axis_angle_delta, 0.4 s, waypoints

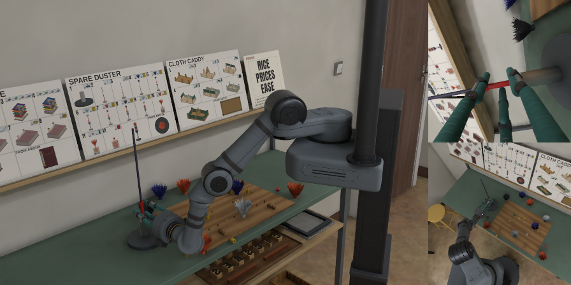R 697 139 130, 90 -44 0, -21 -45 -87, 43. Base. Camera -136 1270 888, 40 -85 -35, -91 -41 -4

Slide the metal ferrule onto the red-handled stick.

position: -4.0 1.7 4.0; rotation: 0.76 0.42 -0.49 1.2
base: 0.0 0.0 0.0
